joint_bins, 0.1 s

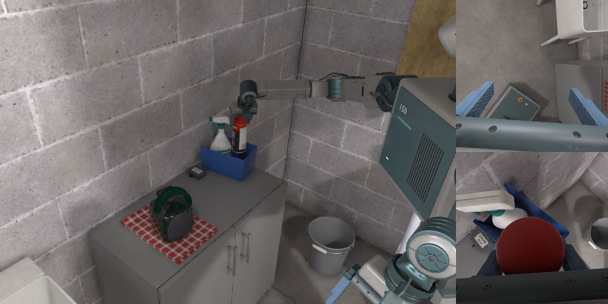R joints -1 69 87 -136 83 80, 461 -752 276, 6 -43 -90, -99 -15 0, 65. L joints 4 103 137 -90 69 84, 413 382 488, 31 -5 -95, 54 -81 22, 110. Torso joints 933. Camera 689 735 1074, -10 -84 -54, -99 10 3

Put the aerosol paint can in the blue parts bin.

131 118 120 118 123 124 128 129 126 128 128 130 128 255 128
